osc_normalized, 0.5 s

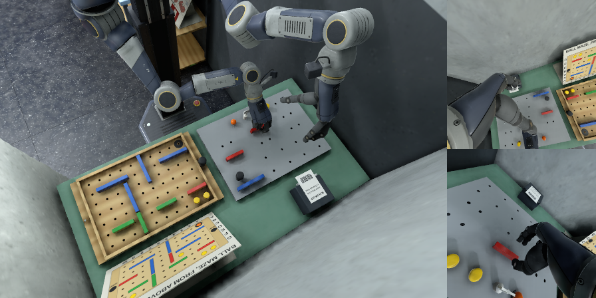R 485 185 91, -1 -1 -100, 100 5 -1, 40, tips 15 20 124, 23 74 125, 6 74 125, -10 40 66, -22 39 59. L 648 98 464, -30 -29 -91, -93 -13 34, 96, tips 15 12 123, 21 -106 124, 4 -106 125, -13 -107 122, -28 -104 102. Base. Camera 808 -269 1035, -29 26 -92, 50 86 8

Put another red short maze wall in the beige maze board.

[-0.007, 0.077, -0.111, -0.011, 0.000, -0.075, 0.17, 0.000, 0.000, 0.000, 0.000, 0.000, 0.000, 0.000, 0.000, 0.000, 0.000, 0.000, 0.000, 0.000, 0.000, 0.000, 0.000, -0.001, 0.000, 0.000, 0.000, 0.000, -1.00, 0.000, 0.000, 0.000, 0.000, 0.000, 0.000, 0.000, 0.000, 0.000, 0.000, 0.000, 0.000, 0.000, 0.000, 0.000, 0.000, 0.000, 0.000]
